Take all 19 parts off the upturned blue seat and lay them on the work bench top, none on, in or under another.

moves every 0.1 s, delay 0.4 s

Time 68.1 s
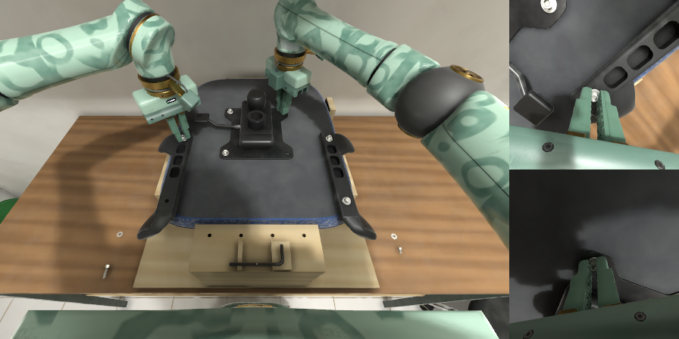C554 R516595369499600500568501426008e559545310 L456592340500600499423500436009e396538299 E500554

R502501498499445500500 L500499499500446500500
R502501498500445500500 L500499500500445500500
R502501498500445500500 L500499500500445500500
R501502498499449500500 L500499500500449500500
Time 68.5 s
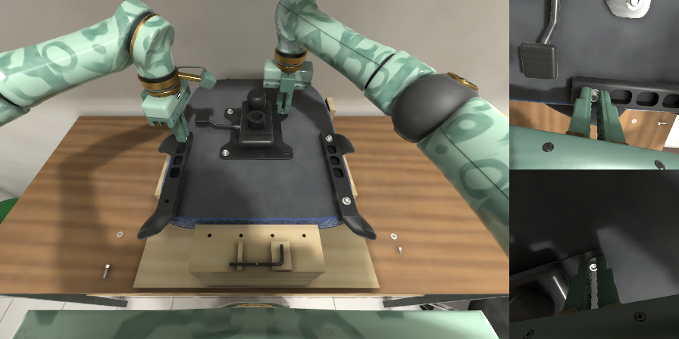C554 R516595369499600500600501501008e559547310 L455592340500600500496500400009e396543299 E500554

R501502498499468499500 L500499500500468500500
hold
hold
R501502498499500500500
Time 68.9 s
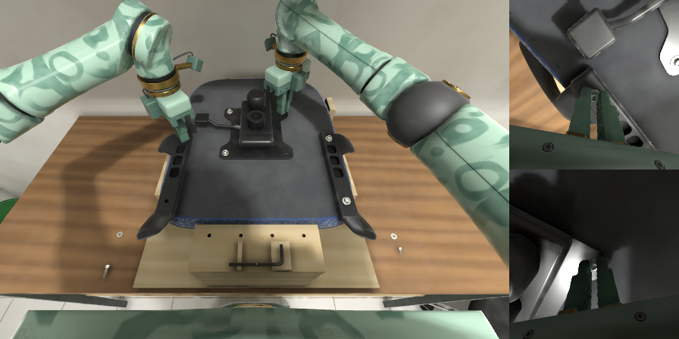C554 R516595369499600501567500574008e558549310 L455592340500600500571500429009e397550298 E500554

hold
hold
R500499499500500500500
hold
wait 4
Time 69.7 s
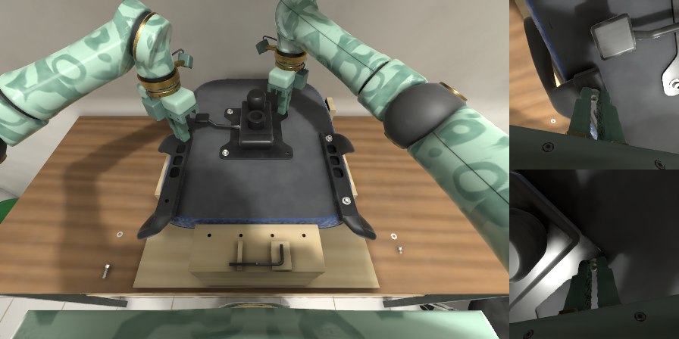C554 R516595369499600500552500586008e557550310 L455592340500600500583500444009e398552298 E500554

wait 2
R500500499500500500510 L500499499500501500510
R500501498500500500508 L500500499500500500508
R501502498499504500500 L500500499500504500500
R501502499499523499500 L500500500500523500500
R501501499500543499500 L500500500500544500500
R501501499500553499500 L500500500500553500500
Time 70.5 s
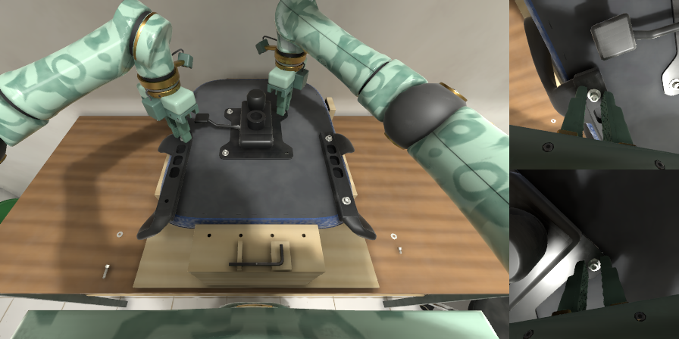C554 R516595369499600501552500586018e557550310 L455591340500600500583500444019e398551298 E500554

R501501500500555500500 L501499499500554500500
R501501500500555500500 L500499499500554500500
R501501499500555500500 L500499500500555499500
R500500499500555500500 L500499500500555499500
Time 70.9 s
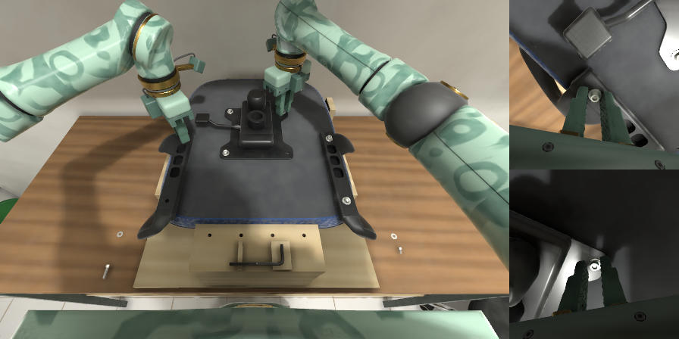C554 R516595369500600500583500555016e558550310 L455592340500600500550500413017e398549299 E500554

R500499500500555499500e502492500 L500499499500554500500
R501499500500555499500 L500499499500554500500
R501499499500555500500 L500499500500555499500
R500499499500555500500 L500499500500555499500
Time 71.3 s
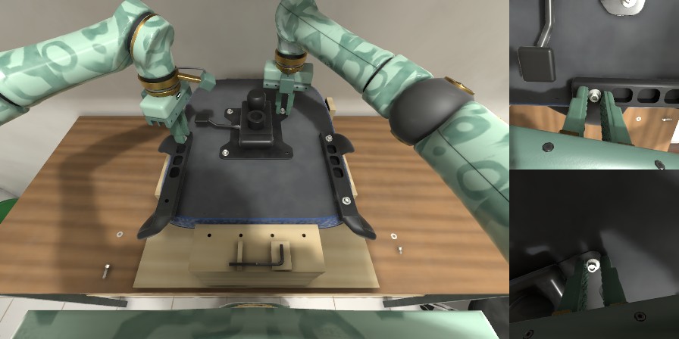C554 R516595368499600500597501475016e559548310 L455592340500600499469499405017e396543299 E500554

R500499499500554500500 L501500499501554500500
R500499499500554500500 L501499499501555500500
R500499500500555500500 L500499499500555500500
R500499500500555500500e500490501 L500500499500554500500
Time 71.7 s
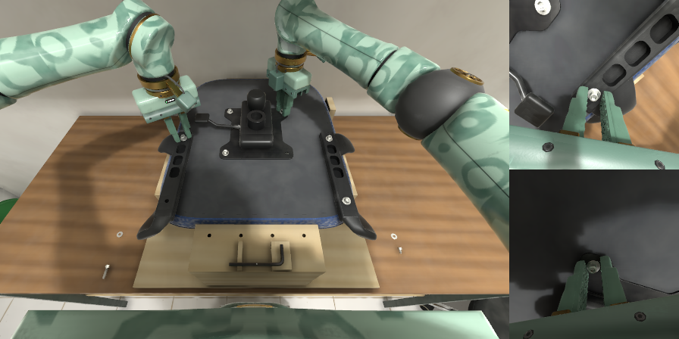C554 R516595368500600500546500411016e560546310 L455592340500600499409500459017e396538299 E500554

R500499499500554500500 L500500500500554499500
R501499499500554500500 L500499499500554499500
R500499500499554500500 L500499499500554500500
R500499500500555500500 L500499500500555500500
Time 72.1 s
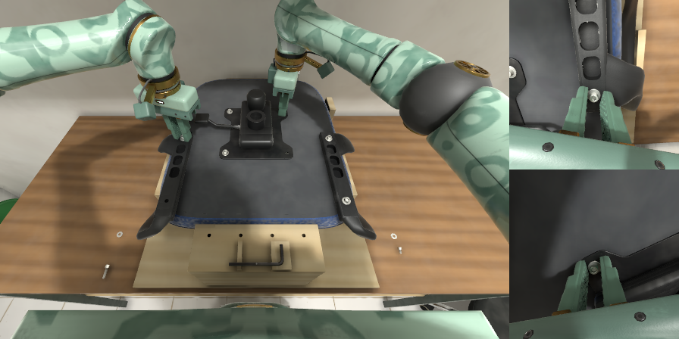C554 R516596369500600500465500407016e560544310 L455592340499600500408500540017e396533299 E500554

R500499500500555500500 L500499500500555500500
R500499499500554500500 L500499499500554500500
R500500499500554500500e500490500 L500500499500554500500
R500499500500554500500 L500500500500555500500
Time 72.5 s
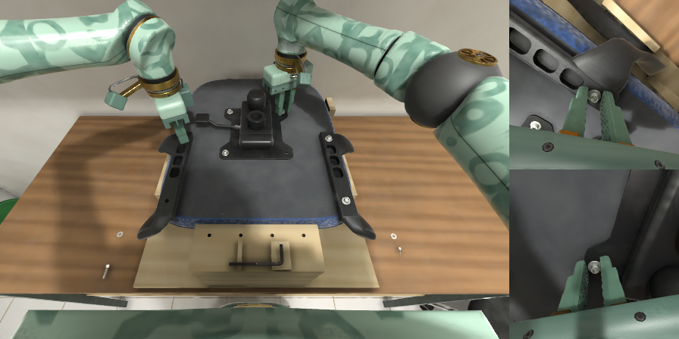C554 R516596369500600500407500463016e560540311 L455592340500600500468500595017e396529299 E500554

R500498500500554500500 L500499500500554500500
R500498499500555500500 L501499499500554500500
R500499499500555500500 L500499499500555500500
R500499500500554500500 L500499499499555500500
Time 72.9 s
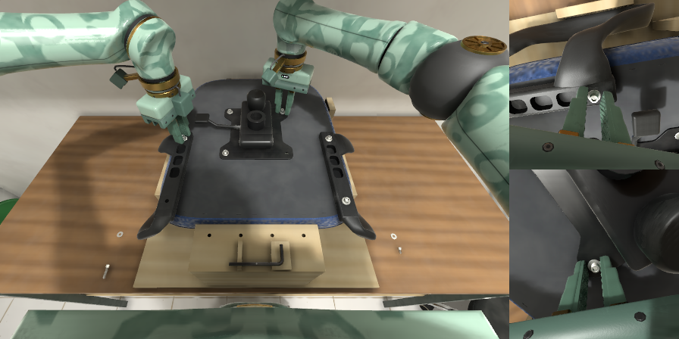C554 R516596369500600500410500544016e560537311 L455592340500600500549500587017e397526298 E500554

R500499500501550500484 L500500500500550500483
R500500500501532500500 L500500500500531500500
R500499499500508501500 L500499499500508500500
R500499499500478500500 L500499499500479500500
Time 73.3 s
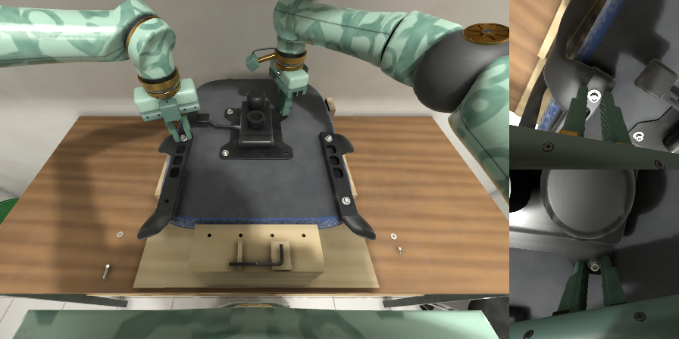C554 R516596369500600499473501596016e559534311 L455592340500600500598500522017e398523298 E500554

R500499499500456500500e500503501 L500499499500456500500
R500499499500447500500 L500499499500447500500
R500500499500445500500 L500499499500445500500
R500500498500445500500 L500499499500445500500
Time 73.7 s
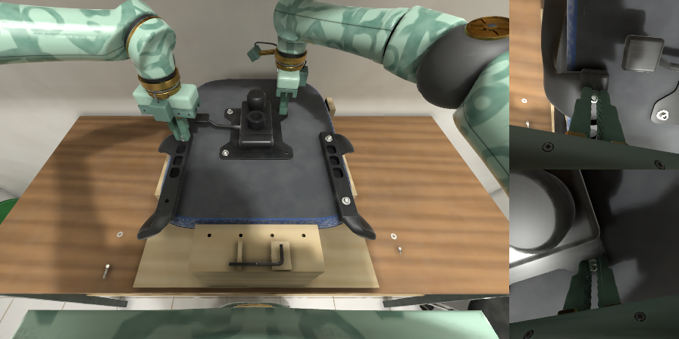C554 R516596369500600500505500600009e559532311 L455592340500600500600500490009e398521298 E500554

R500500498500445500500 L500499499500445500500
R500500498500446500500 L500499499500446501500e499510501
R501500498499446500500 L500499499500446501500
R501500497499445500500 L500499500500445500500
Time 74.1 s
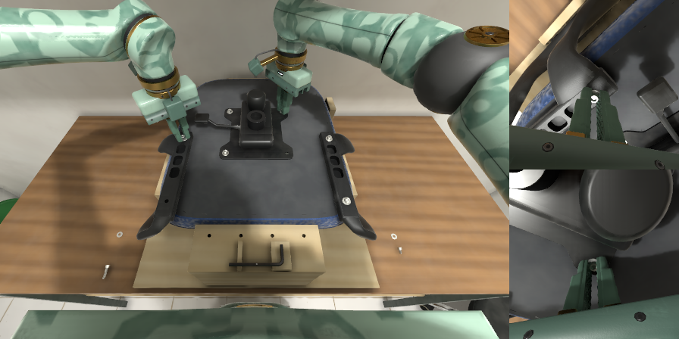C554 R516595369500600500432500573009e560534311 L455592340500600500576500565009e397523298 E500554

R501500497500446500500 L500499500500446500500
R501500497500445500500 L500499500501446500500
R502500497499445499500e499504500 L500499500501445501500
R502501497499445499500 L500499500501445501500
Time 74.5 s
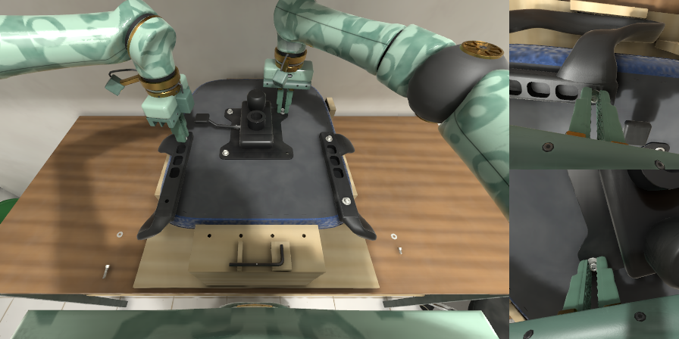C554 R516595369500600500400500498009e560538311 L455592340500600500503500600009e397527298 E500554

R502501497499445499500 L500499500501445500500
R502501497500446499500 L500499500501445500500
R502501498500446499500 L500499500500445501500
R503501498499445500500 L500499500500445501500
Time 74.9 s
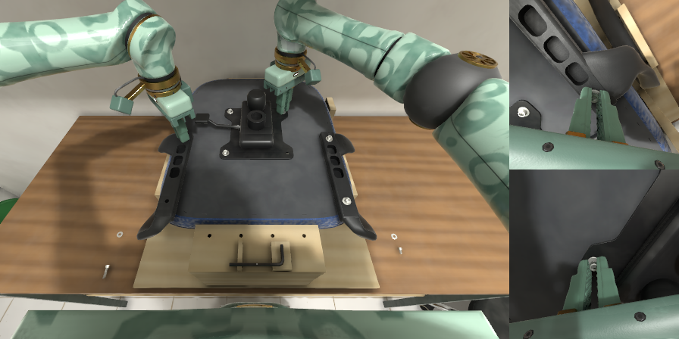C554 R516595369499600500434500425009e560541310 L456592340500600499428500570009e396531298 E500554

R503501498499445500500 L500499500501445501500
R503501498500445499500 L500499500501446501500
R503501498500445499500 L499499500500446500500
R503501498500446499500e499504500 L499499500500445500500
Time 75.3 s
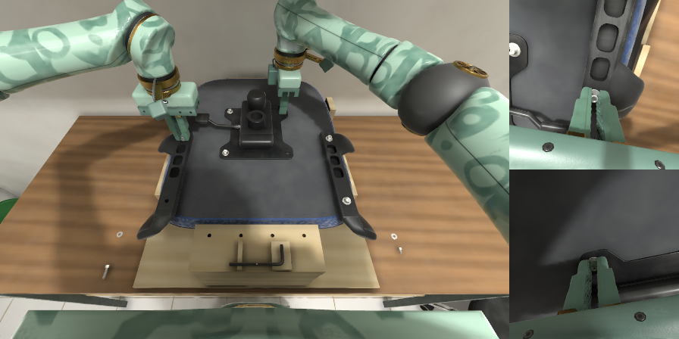C554 R515595369499600501512501401009e560544310 L456592340500600499400500493009e396535299 E500554

R502501498500446499500 L499499500500445501500
R502501498500446500500 L499499500500446501500
R502501498499445500500 L499499500500446501500
R502501498499445499500 L499499500500445501500
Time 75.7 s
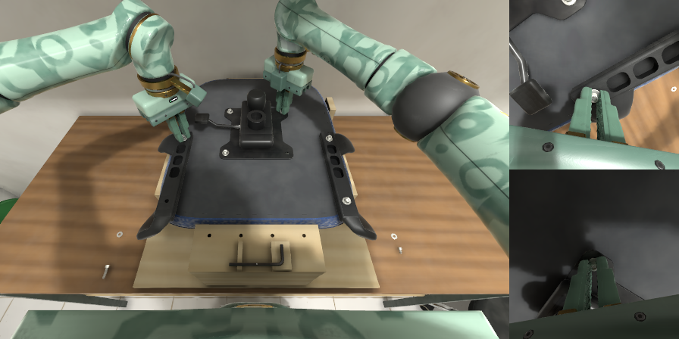C554 R516595369499600500582501443009e559547310 L456591340501600500438500421009e396539299 E500554

R502502498500445500500 L499499500500445501500
R501502498500445500500 L499499499500445501500
R501502498499449500500 L499499499500449500500
R501502498499469499500 L500499499500469500500
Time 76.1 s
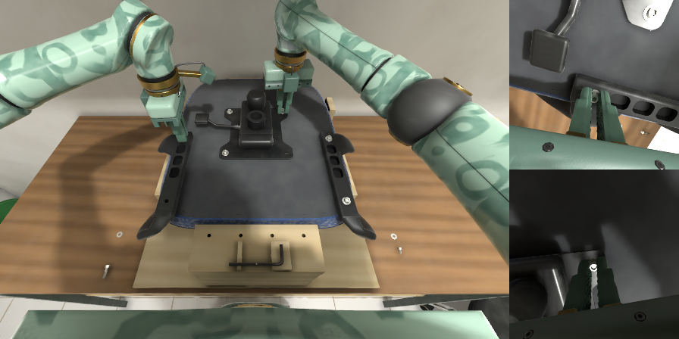C554 R516595369499600500598501522009e558549310 L455592340500600500516500401009e396544298 E500554

hold
hold
R501502498500500500500
hold
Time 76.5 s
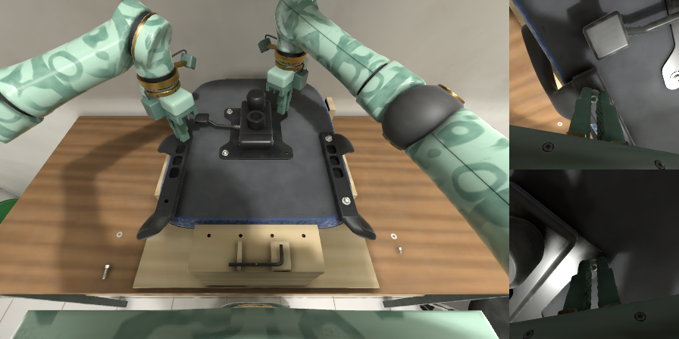C554 R516595369499600500555500583009e557551309 L455592340500600500581500441009e397550298 E500554

hold
R500499499500500500500 L499499499
hold
hold
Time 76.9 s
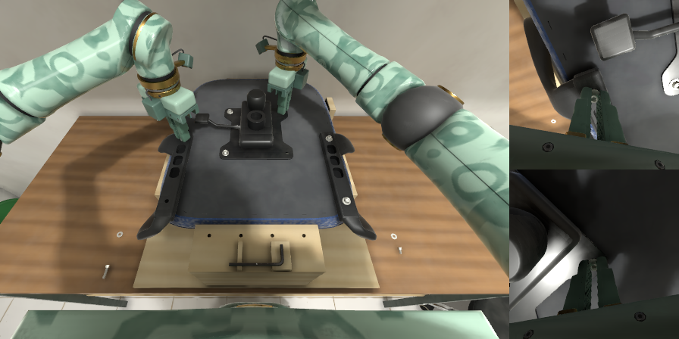C554 R516595369499600501552500586009e557551309 L455592340500600500583500444009e398550298 E500554

hold
R500499499
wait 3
R500499499500500500510 L499499499500500501510
R500501498500500500508 L499499499500499501508
R500502498499504500500 L500500499500503500500
R501502499499523499500 L501500500500523500500
R501501499500544499500 L500500500500544500500
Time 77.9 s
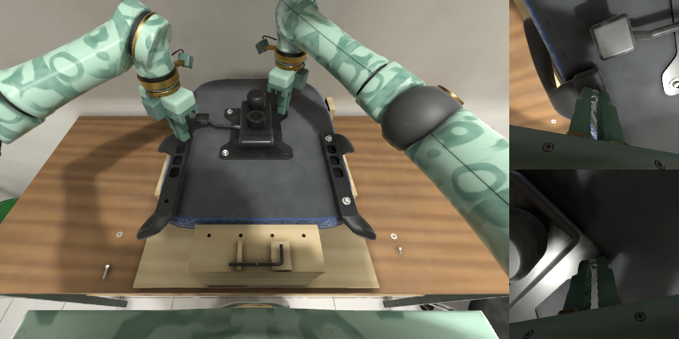C554 R516594369499600501552500586009e557551309 L455592340500600500582500443009e398550298 E500554

R501501499500553500500 L500500499500553500500
R501501499500555500500 L501499499500554500500
R500500500500555499500 L500499500500554499500
R500499500500554499500 L500499500500554499500
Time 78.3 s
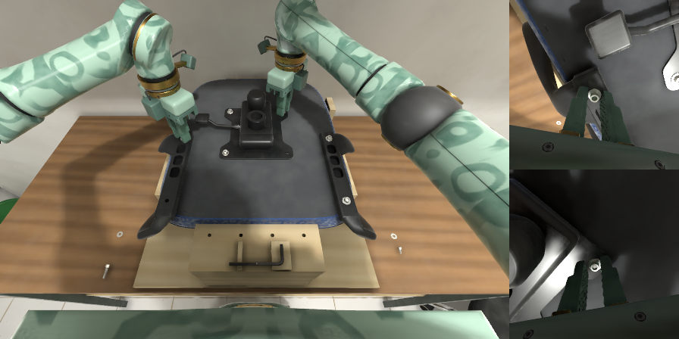C554 R516595369500600500564500577016e557551310 L455592340500600500573500432017e398549299 E500554

R500499499500555500500 L500499499500555500500
R501499499500554500500 L500499499500554500500
R501499500500554500500e503492501 L500499500500554500500
R500499500500554499500 L500500500500554499500
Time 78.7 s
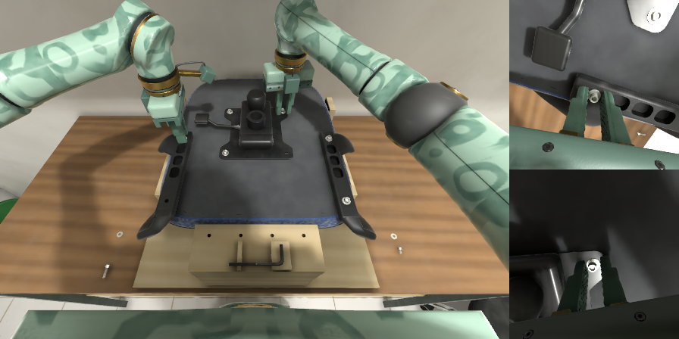C554 R516595369500600500600500505017e557550310 L455592340500600500501500400017e396543299 E500554

R500499499500554499500 L501500499500554499500
R500499499500555500500 L500499499500554500500
R500499500500555500500 L500499499500555500500
R500499500500554499500 L500499499500555500500
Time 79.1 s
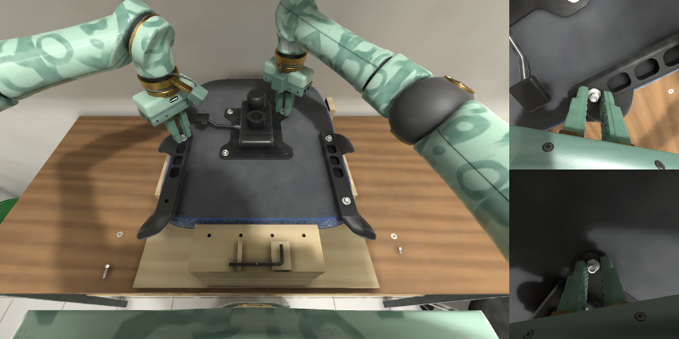C554 R516596369499600500571500429017e559547310 L455592340499600500426499433017e396538299 E500554

R500499499500555500500 L500499500500555499500
R500499499500554500500 L500499500500554499500
R500499500500554500500e502491501 L500499499500554500500
R500499500500555500500 L500500499500554500500
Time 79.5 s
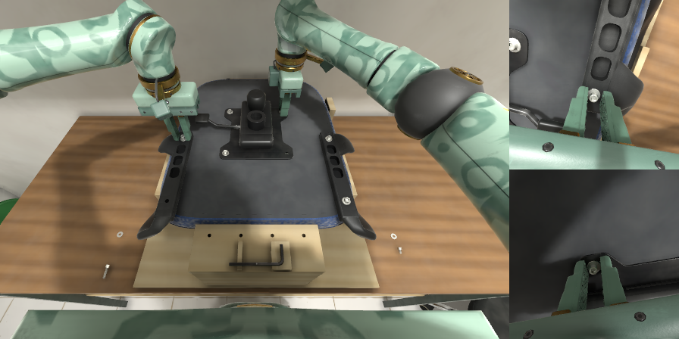C554 R516596369500600500495500400017e559545310 L455592340500600499400500510017e396533299 E500554

R501499499500555500500 L500500499500555499500
R500499499500554500500 L500499500500554499500
R500499499500554500500 L500499499500554500500
R500499500500554500500 L500499499500555500500
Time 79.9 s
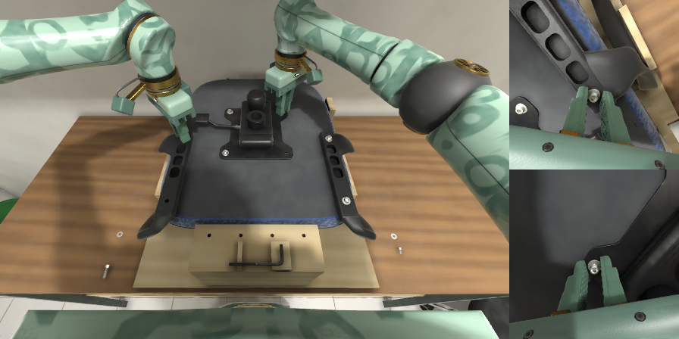C554 R516595369500600500423500436017e560542311 L455591340500600500440500580017e396529299 E500554

R500499500500555500500 L501499500500555500500
R499499500500555500500 L501499500500554500500
R500499499500554500500e499489500 L500500499500554500500
R500499499500555500500 L500500499500555500500
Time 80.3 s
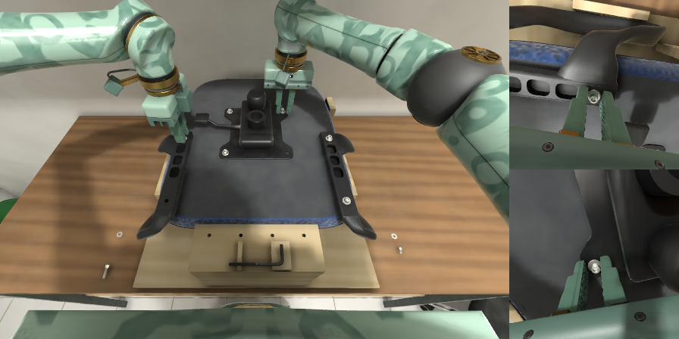C554 R516595368500600500401500514017e561539311 L455591340500600500519500598017e397526298 E500554

R500498500500555500500 L500499500500555500500
R500499500500550500483 L500499499499551500484
R500499500500531500500 L500500500500531500500
R500499499501508500500 L500499500500507500500
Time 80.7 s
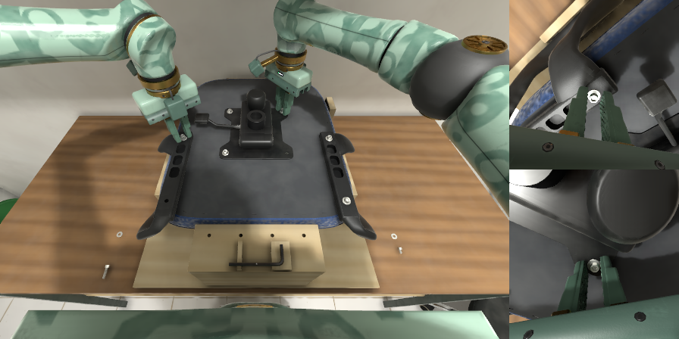C554 R516596368500600500444500583017e560536311 L455592340500600500586500552017e398523298 E500554

R500499499501478500500 L500499500500478500500
R500499499500456500500 L500499500500456500500
R500500499500447500500 L500499500500447500500
R500500499500445500500 L500499500501445500500
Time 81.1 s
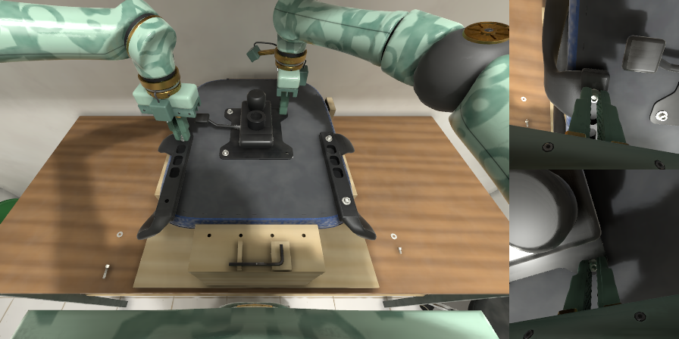C554 R516595369500600499510501599008e559533311 L455592340500600500599500485009e398521298 E500554

R500500498499445500500 L500499500501445500500
R500500498499445500500 L500499500500445500500
R501500498500445500500 L500499500500445500500
R501500498500446500500e500504501 L500499500501446501500
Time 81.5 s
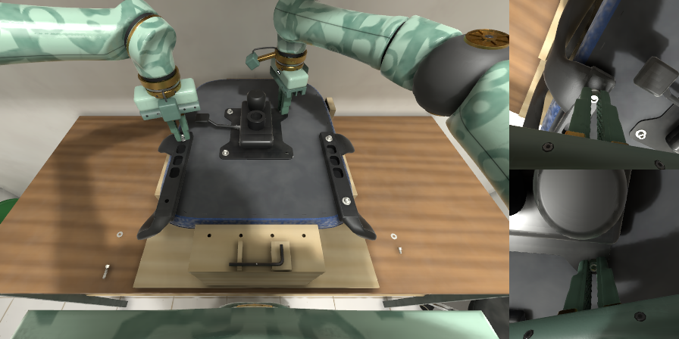C554 R516595369500600500457500590008e560536311 L455592340500600499593500538009e398522298 E500554

R501500498499445500500 L500499500501446501500
R501500497499445499500 L500499500500445500500
R501500497500445499500 L500499500500445500500
R502501497500445500500 L499499500501445501500e498511500
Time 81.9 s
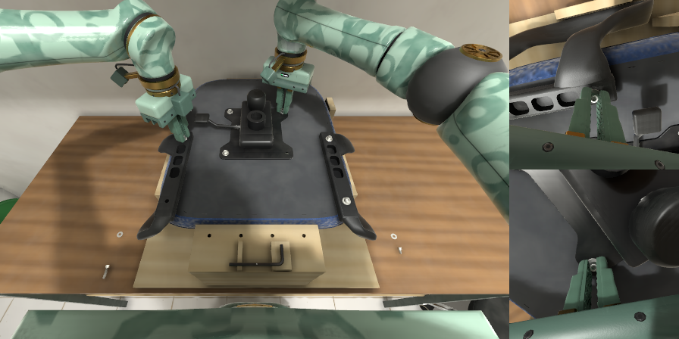C554 R516595369499600501404499529008e560539311 L455592340500600499534501594009e397525298 E500554

R502501497499445500500 L500499500501445501500
R502501497499445499500 L500499500500446501500
R502501497499445499500 L499499500500446500500
R502501498499446499500 L500499500501445501500
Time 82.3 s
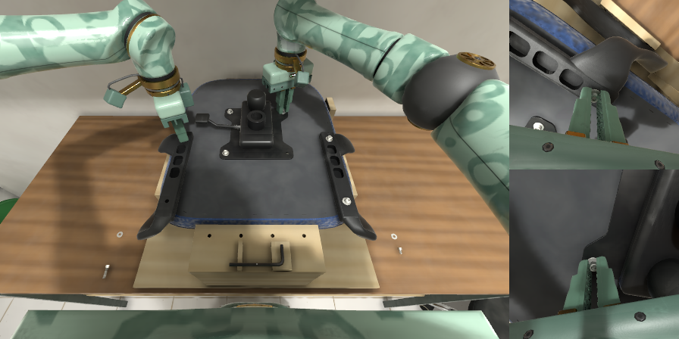C554 R516595369500600501414500449008e560542310 L456592340500600499453501588009e397528298 E500554

R502501498500446499500 L499499500501445501500
R503501498500445499500 L500499500501446501500
R503501498499445500500 L500499500500446501500
R502501498500445500500 L500499500500445500500
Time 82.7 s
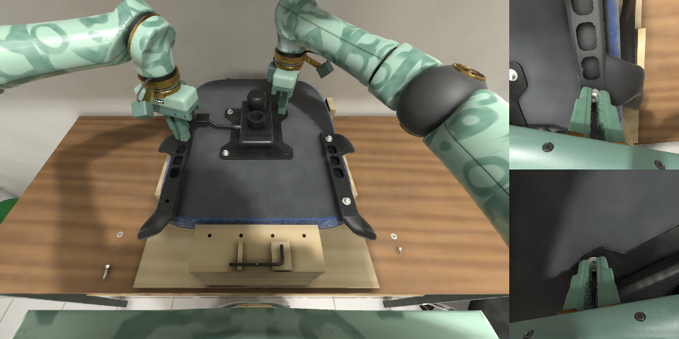C554 R516595369499600500481500402008e559545310 L455592340500600499403501524009e396533299 E500554

R502501498500446500500e500503500 L499499500500446500500
R502501498500446499500 L499499500500446501500
R502501498500446499500 L500499500500445501500
R502501498499445500500 L500499500500445501500
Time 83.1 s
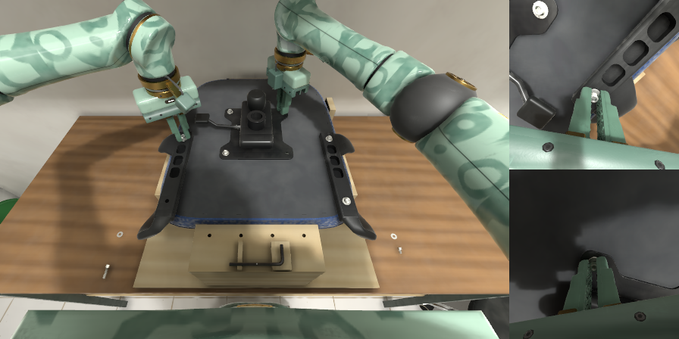C554 R516595369499600500560501420008e559547310 L456592340500600500417500444009e396537299 E500554

R502501498499445500500 L500499500500446501500
R501502498500445500500 L500499500500445500500
R501502498500445500500 L499499500501445500500
R501502498499449500500 L499499499500449501500
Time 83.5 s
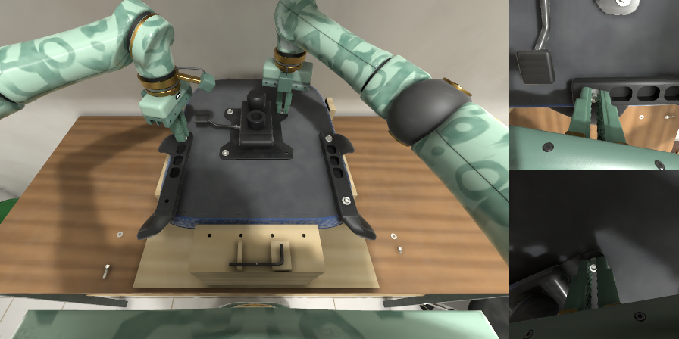C554 R516595369499600501599501490008e558549310 L455592340500600500486500401009e396542299 E500554

R501502498499469499500 L500499500500469500500
R501502498499489499500
R501502498499498500500
hold
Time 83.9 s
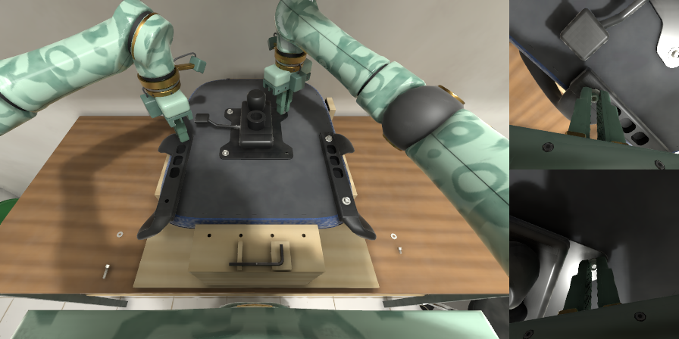C554 R516595369499600501574500568008e557551309 L455591340500600500564500423009e397547298 E500554

R500499499500500500500
hold
hold
hold
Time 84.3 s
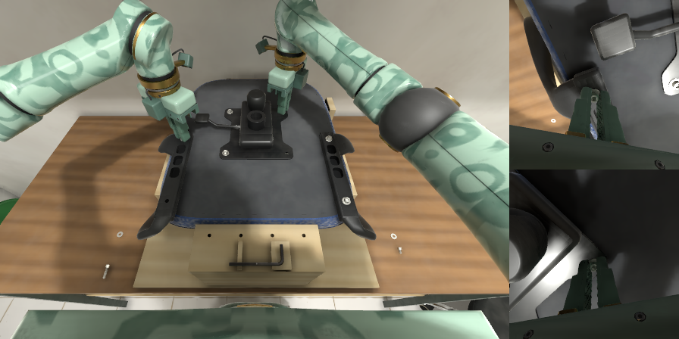C554 R516595369500600501552500585008e556552309 L455591340500600499583500444009e398549299 E500554

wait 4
R500500499500500500510 L500499499500500500510
R500501498500500500508 L500500499500500500508
R501502498499504500500 L500500500500504500500
R501501499499523500500 L500500500501524500500
R500501499500544499500 L500500499501544500500
R500501499500553499500 L500499499500553500500
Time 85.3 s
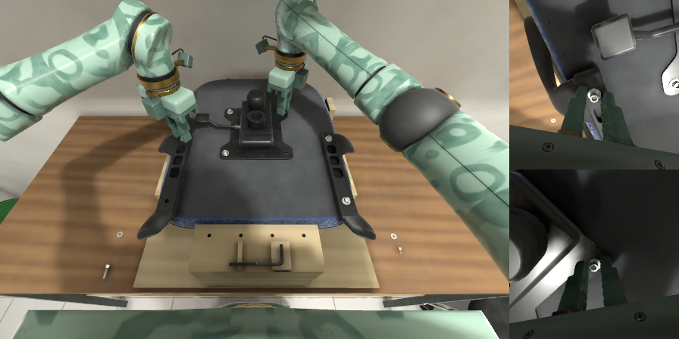C554 R516595369500600501552500586018e556552309 L455591340500600499583500444018e397549299 E500554

R501500499500555499500 L500499499500555500500
R501500500500554500500 L500500500500554500500
R501500500500555500500 L500500500500554500500
R500499500500555499500 L500499500500554500500
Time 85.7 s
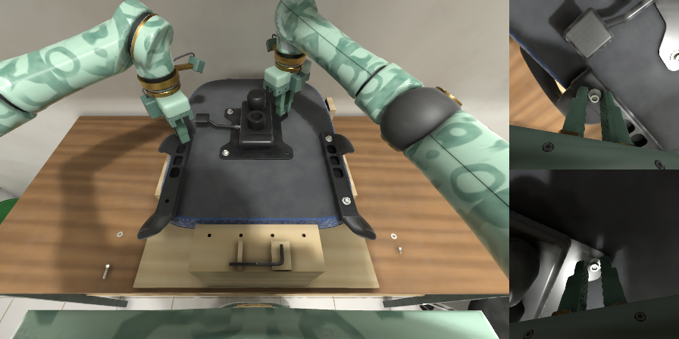C554 R516595369500600500584500554016e557551309 L455592340500600500550500413017e397547299 E500554

R500499499500555499500 L500499499500555500500
R500499499500554500500 L500499499500555500500
R501499500500554500500e504493501 L501499499500554499500
R501499500500555499500 L500499500500554499500
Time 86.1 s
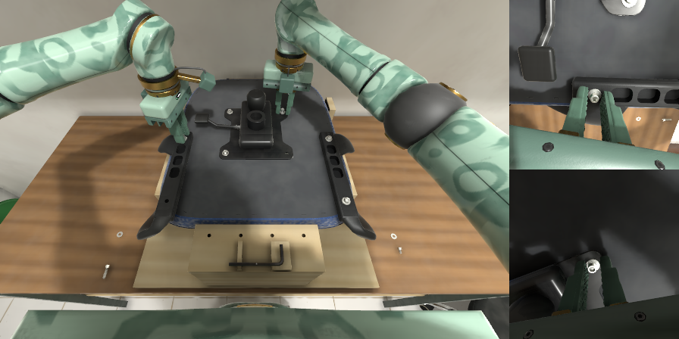C554 R516595369500600500597500474016e558550310 L455592340500600500470500405017e396541299 E500554

R501499499500555499500 L500499500500555500500
R500499499500554500500 L500499499500555500500
R500499499500554500500 L501499499500554500500
R499499499500554500500 L500500499500554499500
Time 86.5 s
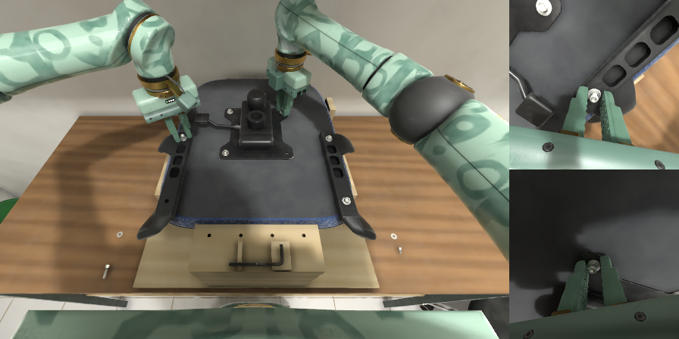C554 R516595369500600500546500411016e558548310 L455592340500600500409500459017e396536299 E500554

R500499500500555499500 L500500500500555499500
R500499500500555500500 L500499500500555500500
R500499499500555500500e502491501 L500499499500554500500
R501499499500555500500 L500499499500554500500
